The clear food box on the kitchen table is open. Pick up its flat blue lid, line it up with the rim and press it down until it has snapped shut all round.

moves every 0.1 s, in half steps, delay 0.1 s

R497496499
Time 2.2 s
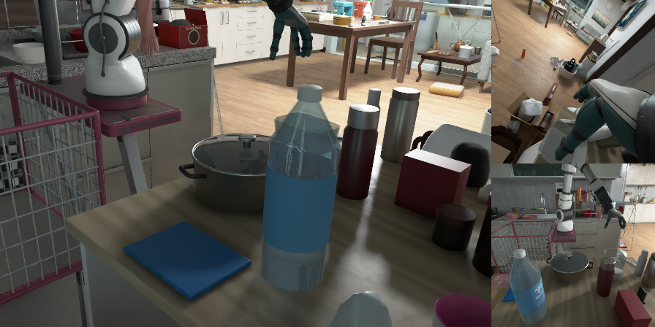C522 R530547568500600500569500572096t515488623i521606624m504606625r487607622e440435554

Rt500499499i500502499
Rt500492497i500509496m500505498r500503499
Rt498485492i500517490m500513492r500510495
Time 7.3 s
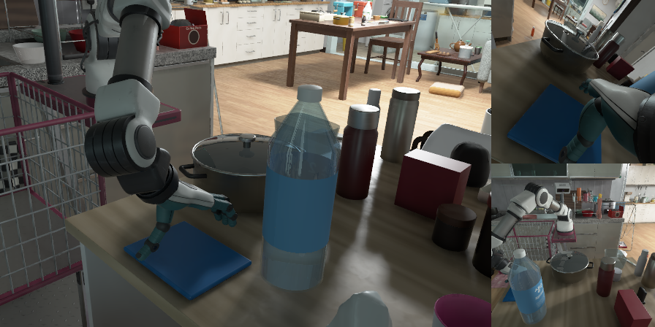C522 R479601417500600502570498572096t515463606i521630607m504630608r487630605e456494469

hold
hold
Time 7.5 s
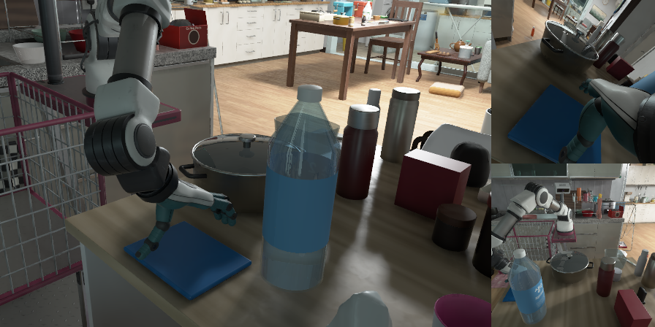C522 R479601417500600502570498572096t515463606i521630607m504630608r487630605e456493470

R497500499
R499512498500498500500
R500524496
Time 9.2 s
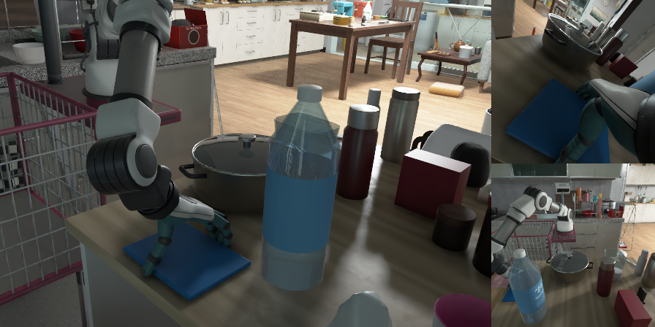C522 R480607416501600503569498573096t515470612i521617617m504620618r487617615e456498467

R496500500
hold
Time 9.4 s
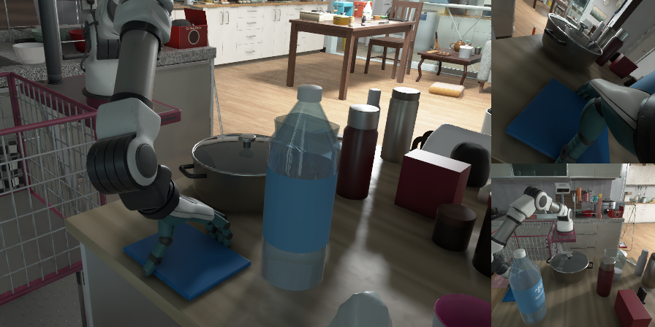C522 R480607416501600502569498573096t515470613i521617618m504619618r487617615e456498467

R497498499i500495502
hold
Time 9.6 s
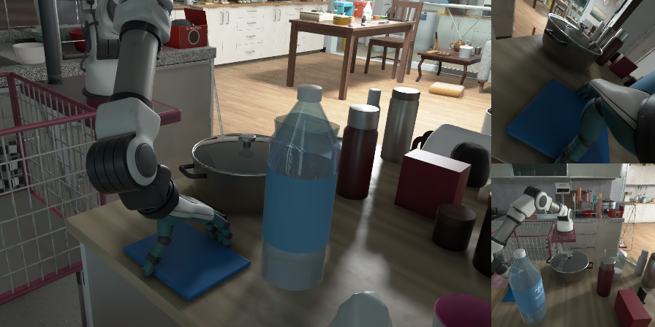C522 R479607416501600502569498572096t516472614i521618618m504618619r487618615e456498467

R498498501
R498498501500500500500
R498496501
Ri500493503m500496501r500497501
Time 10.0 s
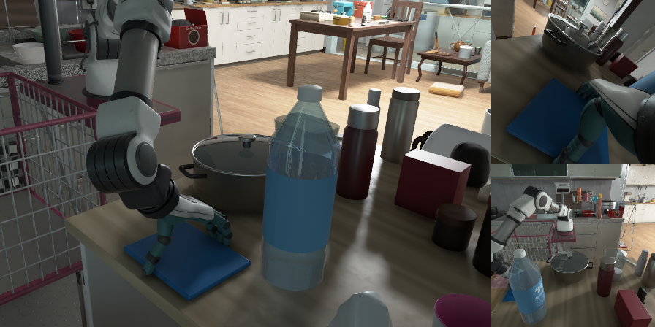C522 R479607416501600503569498572096t516473614i521618617m504618619r487618615e456498467

R497494499
R497494499t498503501i500491503
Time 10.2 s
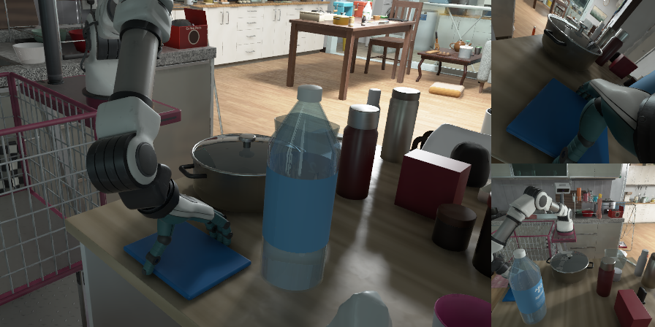C522 R479606416500600503569498572096t516473614i521618617m504618619r487617615e456498467

R498492501t498504502i500491504m500496501
R498490501t497505502i500491504m500495501
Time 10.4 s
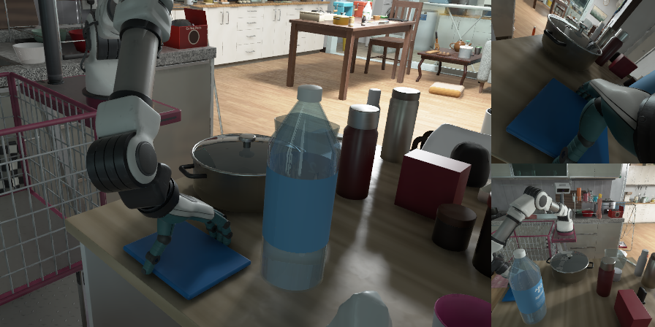C522 R479606416500600502569498572096t516473614i521617617m504618619r487617615e456498468

R498484501
R496480500
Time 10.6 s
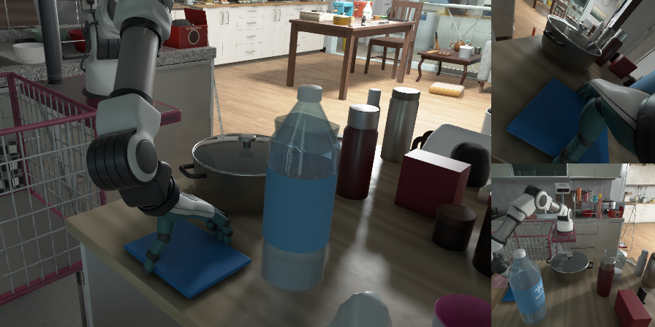C522 R480605416500600502569498572096t516474615i521618617m504618618r487618615e456497468

R496472502
R498466501t497502501i500489505m501493502r501496502
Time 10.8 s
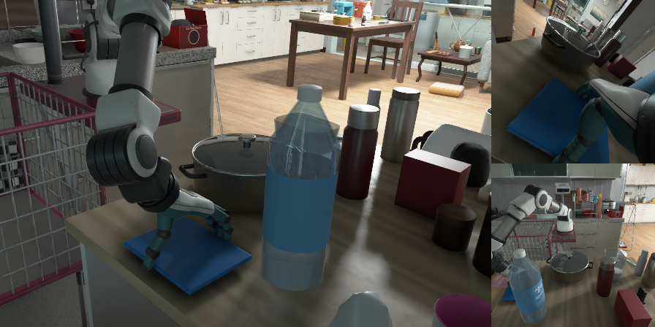C522 R479603416500600502569498572096t516474615i521618617m504618618r487618615e456495469

R500474500
R497490499
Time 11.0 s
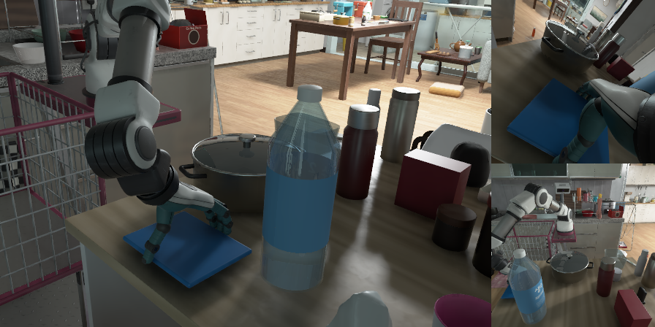C522 R479599416500600502569498573096t516474615i521618617m504618618r488618615e456493469

hold
hold
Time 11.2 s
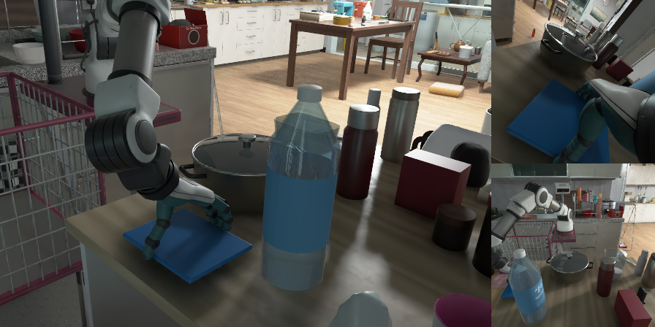C522 R479599416500600502569498573096t516474615i521618618m504618619r488618615e456493469

R495480504m500494502r500495502
R491458509
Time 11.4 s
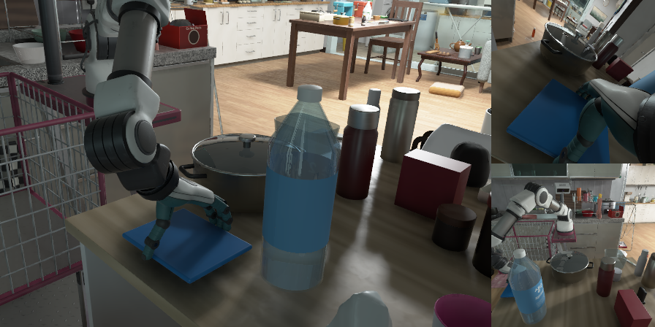C522 R479598416500600503569498572096t516474615i521618618m504618619r488618615e456492470

R483432512
R479416516e495448528
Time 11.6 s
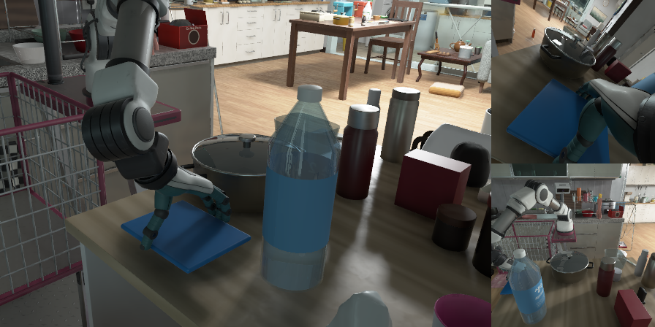C522 R477589418500600502569498572096t516473615i521618618m504618619r488618615e454487472

R480402523t497502500
R485398533
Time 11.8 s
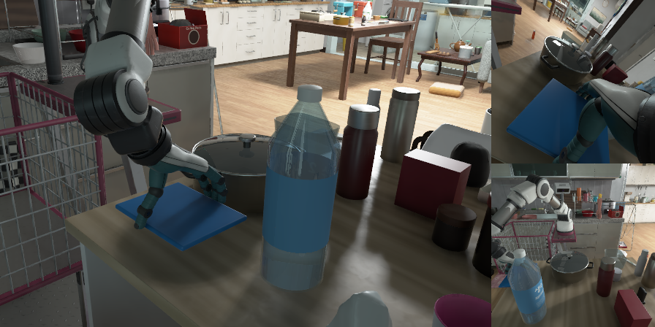C522 R476582420501600502569498572096t516473615i521618618m504618619r488618615e454480476

R496404550
R512420569
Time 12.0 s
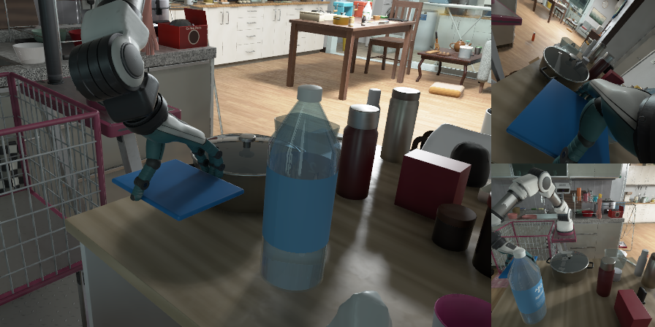C522 R475572425501600502569498572096t516473614i521617618m504618619r488617615e452472482

R530450585503500501500
R543472595
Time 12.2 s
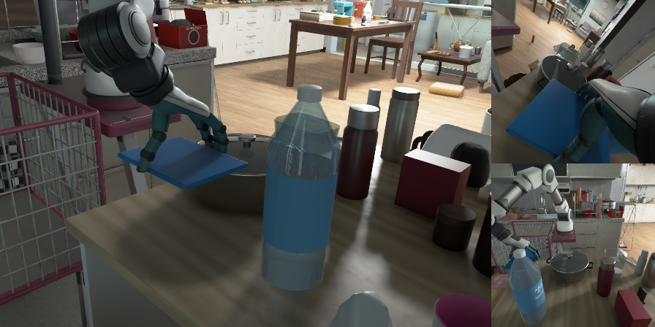C522 R478566433500600502569498572096t515473614i521617618m504618619r488617615e453465490

R550488600503502501500
R549494598
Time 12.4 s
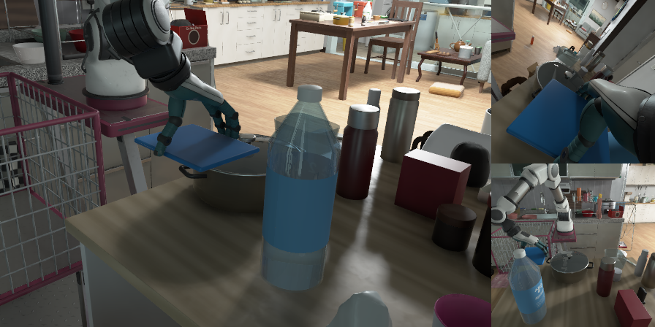C522 R484565444500600503570498572096t515473614i521617618m504618619r488617615e454460497

R551496598
R553496597e516470559
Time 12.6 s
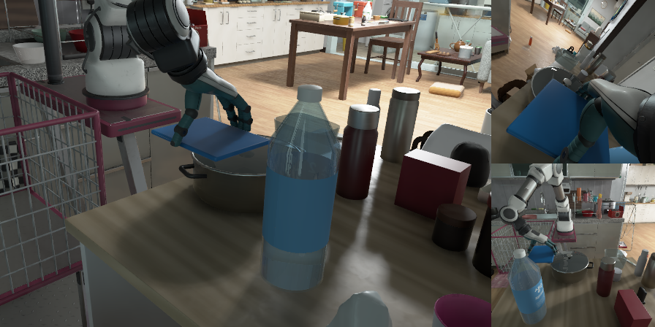C522 R489565454500600503570498572096t515473614i521617618m504618619r488617615e455455503

R553496597500502500500
R551498598
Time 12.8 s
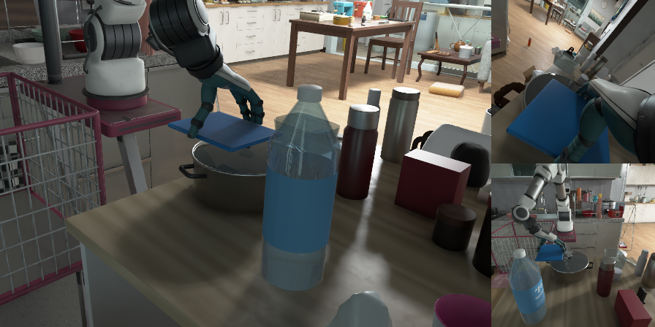C522 R495565464499600503570498571096t515473614i521617618m504618619r488617615e456452509

R552496599t498501501m500494502r500495502
R551496598
